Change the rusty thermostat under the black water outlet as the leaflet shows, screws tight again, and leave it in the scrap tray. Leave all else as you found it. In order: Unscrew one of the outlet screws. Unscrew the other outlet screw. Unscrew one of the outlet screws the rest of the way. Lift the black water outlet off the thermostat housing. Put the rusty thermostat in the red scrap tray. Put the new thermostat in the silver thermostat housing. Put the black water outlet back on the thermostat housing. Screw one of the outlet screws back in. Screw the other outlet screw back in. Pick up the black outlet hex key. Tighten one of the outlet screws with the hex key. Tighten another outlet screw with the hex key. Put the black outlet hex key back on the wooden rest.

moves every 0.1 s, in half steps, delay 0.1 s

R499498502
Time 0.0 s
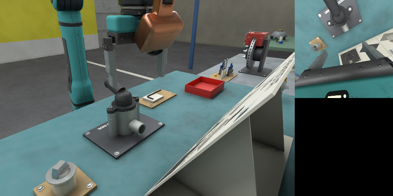C524 R496532348500600500584500555110

E506491
E521467
E542434
E562401
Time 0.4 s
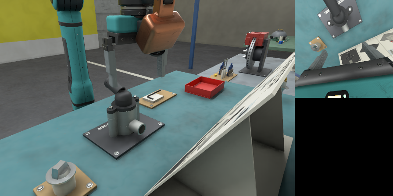C524 R496532348500600500584500555110

E577379
E582370
E578377
E564399
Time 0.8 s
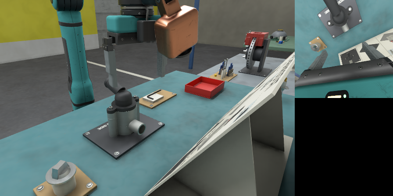C524 R496532348500600500584500555110

E542434
hold
hold
hold
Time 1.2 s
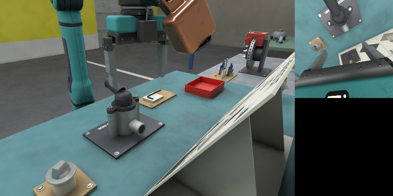C524 R496532348500600500584500555110

hold
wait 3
E488510
E462532
E429561
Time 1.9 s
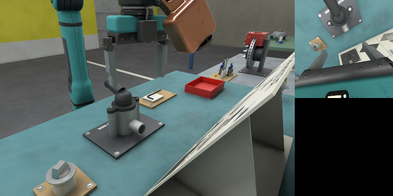C524 R496532348500600500584500555110

E402584
E392593
E401584
E430560
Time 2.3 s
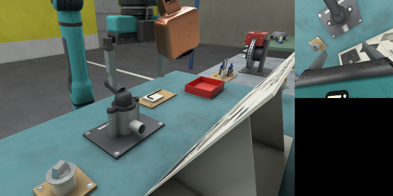C524 R496532348500600500584500555110

hold
hold
hold
hold
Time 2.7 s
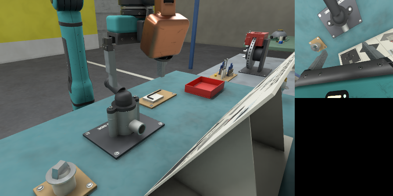C524 R496532348500600500584500555110

hold
hold
R498498503500500500486
R490496508500496500500
R480492513500490500475
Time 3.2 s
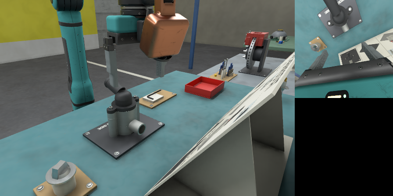C524 R496532348500600500584500555096

R468488520500484500500
R459486525500480500472
R452488529500478500500
R450486530500476500472
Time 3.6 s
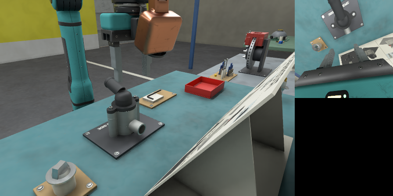C524 R492531351500600500579500561050

R449486531498476499500
R451486529500476500486
R460488525500480500500
R469490520500486500500
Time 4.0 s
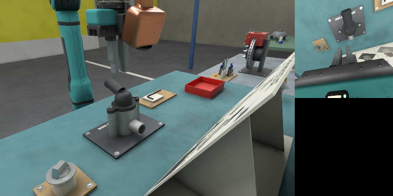C524 R484529355500600500571500571012

R481494512500492500500
hold
hold
hold
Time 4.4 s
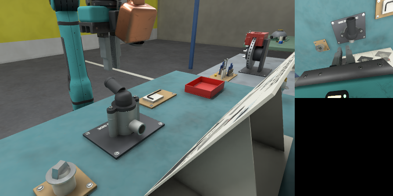C524 R480528358501600500566500575012

hold
hold
R498496504
hold
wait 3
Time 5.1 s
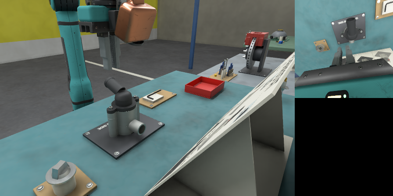C524 R480528358500600500566500575012

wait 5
R498508501
R497520500
R497544497498498501500
R497566497
R499584496
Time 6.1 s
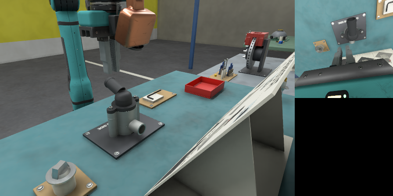C524 R480531358500600500566500575012

R497592497
R497588500
R498578501
R498560501
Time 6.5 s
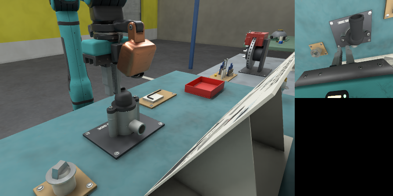C524 R480546357500600500565500576012

R498542501
R498528501
R498520501
hold
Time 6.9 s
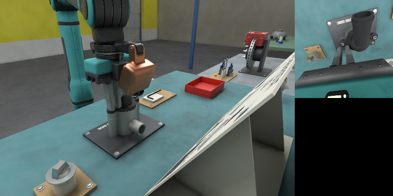C524 R480554357500600500565501576012

hold
hold
R498496504
R494494505
R485492505
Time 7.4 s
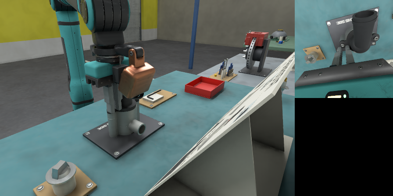C524 R479556357500600500565500576012

R478492505
R472496513
R467496523
R472496526
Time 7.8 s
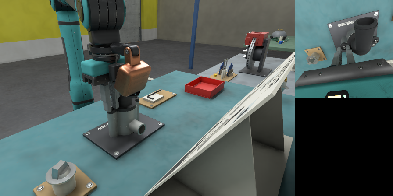C524 R477555358500600500565500576014

R484496527
R505498515
R523500502
R529498485
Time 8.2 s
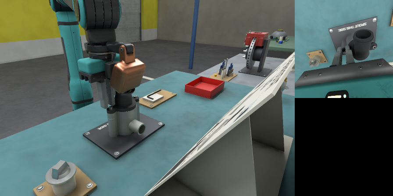C524 R475555362500600499565501576013

R532498475
R522498476
R506498482
R485498495
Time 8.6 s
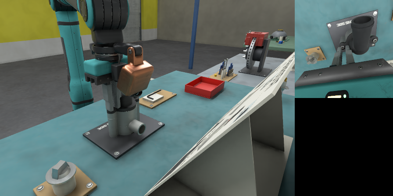C524 R479555358499600499565501576012

R471498509
R467498523
R469498529
R485498526
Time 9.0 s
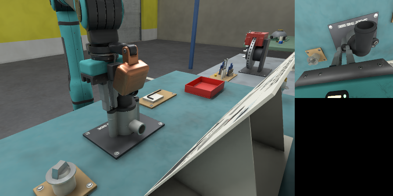C524 R476555359500600500565500576013

R504498517
R523498502
R531498487
R530498477
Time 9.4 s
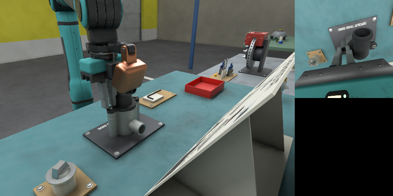C524 R476555361500600499565501576014

R522500473
R504498483
R485498495
R471498512
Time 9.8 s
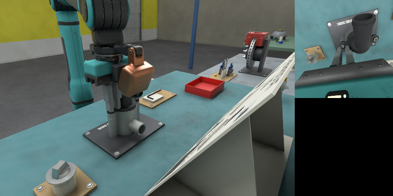C524 R479555357499600500565501576012

R466498524
R472498526500500500500
R485498526
R505498515
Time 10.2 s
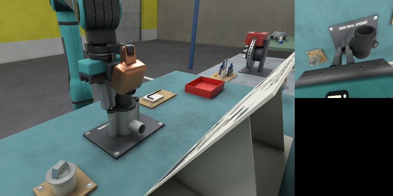C524 R475555360500600500565500576012

R523498502
R531498487
R532498475
R522498476
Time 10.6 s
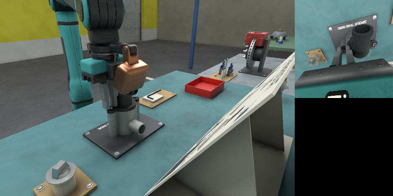C524 R476555360499600500565501576014

R504498483
R485498495
R471498509
R467498523
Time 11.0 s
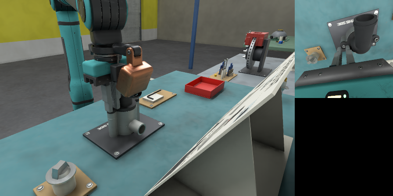C524 R478555357500600500565500576014

R471498528
R487498525
R504498517
R523498502
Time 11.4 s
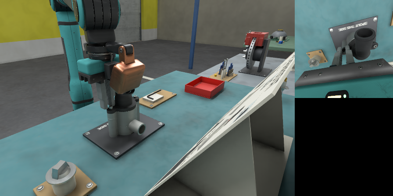C524 R474555361500600500565500576012

R531498487
R530498477
R522498476
R503498485
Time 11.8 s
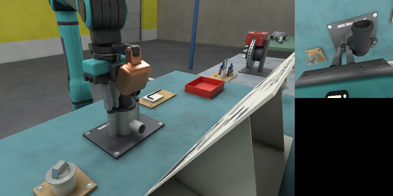C524 R477555359499600500565501576014

R485496495
R471496509
R467496523
R472496526
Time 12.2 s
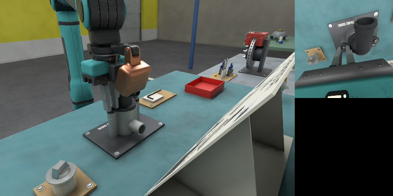C524 R477555358500600500565500576014

R485496526
R505498515
R523498502
R531498487
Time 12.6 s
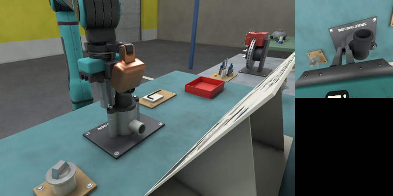C524 R475555362500600500565500576013

R532498475
R522498476
R506498482
R483498496
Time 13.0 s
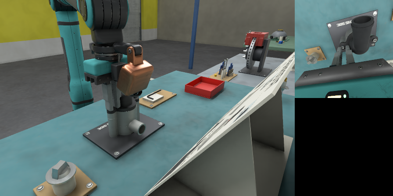C524 R479555358499600500565501576012

R469498510
R467498523
R471496528
R487496525
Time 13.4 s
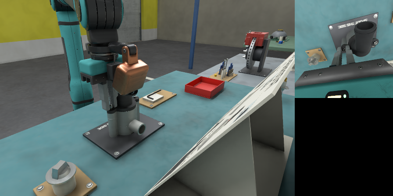C524 R476555359500600500565500576013

R504498517
R523498502
R531498487
R532498475
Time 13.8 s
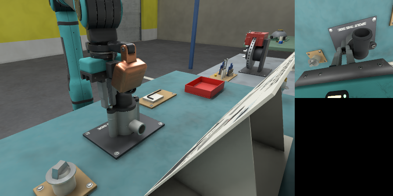C524 R475555361500600500565501576014

R523500475
R514498483
R508498491
hold
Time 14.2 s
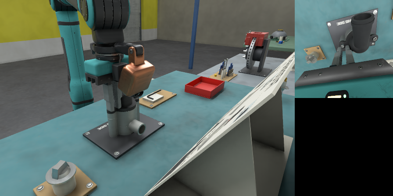C524 R479555357499600500565501576012

hold
hold
R506496495
R516494488
R538490486
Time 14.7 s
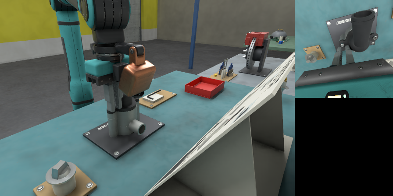C524 R480555357500600500565500576012

R556488492
R572490523
R578494554
R572496581
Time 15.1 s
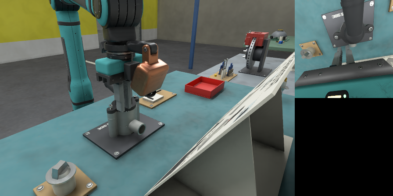C524 R486554355500600500565500576012

R557498588
R525504579
R495508565
R480508544
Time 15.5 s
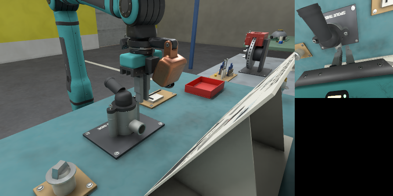C524 R498554368499600499565501576012

R478506530
R486504515
hold
R495500504
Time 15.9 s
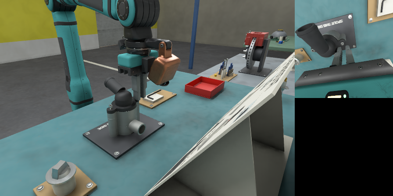C524 R495555374500600500565500576012

hold
hold
R495498504
R494498505
R485498505
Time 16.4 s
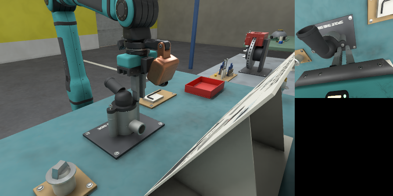C524 R495555374500600500565500576012

R480498504
R471498512
R466496521
R471496528
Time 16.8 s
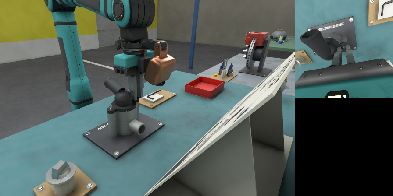C524 R493555375500600500565500576014

R484496527
R505498515
R523498502
R529498485
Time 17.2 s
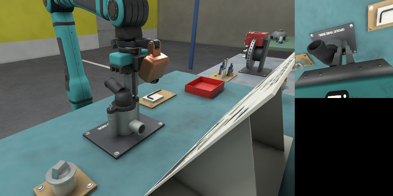C524 R489555379500600500565500576012

R532498475
R520500475
R504500480
R485498495
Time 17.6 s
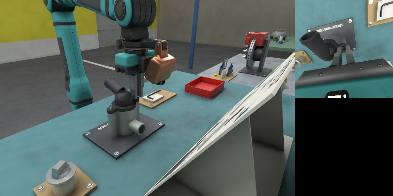C524 R493555376499600500565501576013

R471498509
R467496523
R469496529
R485498526
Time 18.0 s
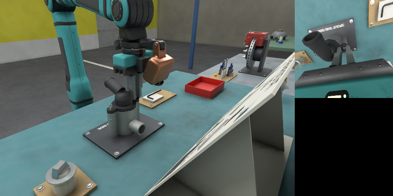C524 R491555376500600500565500576014

R504498517
R521498500
R531498487
R530498477
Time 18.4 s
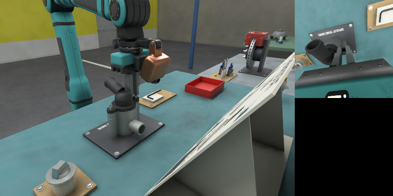C524 R490555379500600500565500576014

R523500475
R504498483
R486498493
R471498509
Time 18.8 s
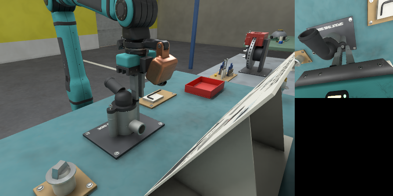C524 R494555375499600500565501576012

R466498521
R471498528
R484498527
R505498515
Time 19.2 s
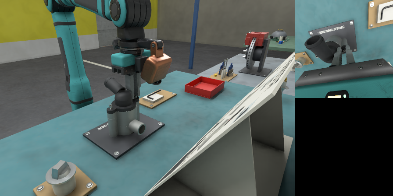C524 R490555377500600500565500576013

R523498502
R531498487
R532498475
R522498476
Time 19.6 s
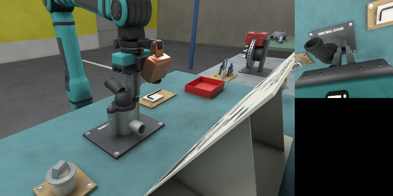C524 R491555378499600500565501576014

R503498482
R483498496
R471498509
R467498523
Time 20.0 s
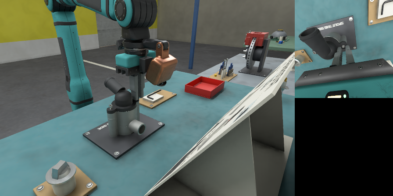C524 R493555375500600500565500576013

R469498529
R485498526
R503498516
R521498500
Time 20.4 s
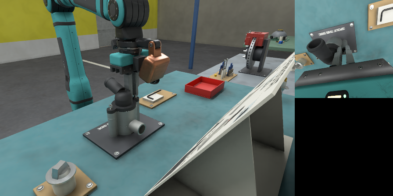C524 R489555378500600500565500576012

R531498487
R532498475
R523498475
R504498483
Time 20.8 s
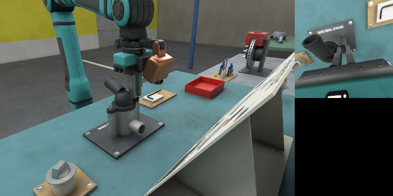C524 R492555377499600500565501576013

R485498495
R469496510
R466496521
R471496528
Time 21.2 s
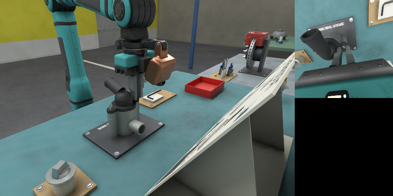C524 R493555375500600500565500576014

R485498526
R505498515
R523498502
R531498487
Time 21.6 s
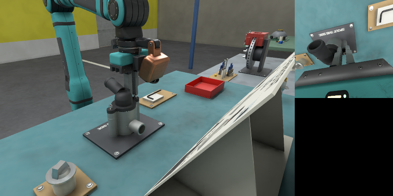C524 R489555379500600500565500576012

R532498475
R522498476
R504498480
R483498496
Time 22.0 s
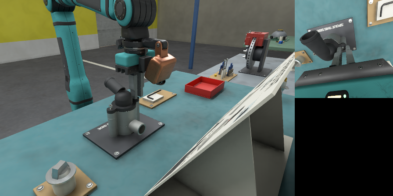C524 R494555376499600500565501576013

R469498510
R467498523
R471496528
R487498525
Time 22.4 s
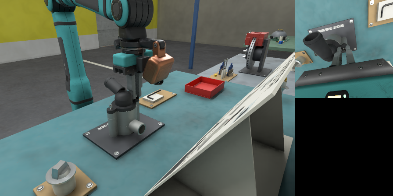C524 R491555376500600500565500576014

R503498516
R521498500
R531498487
R530498477
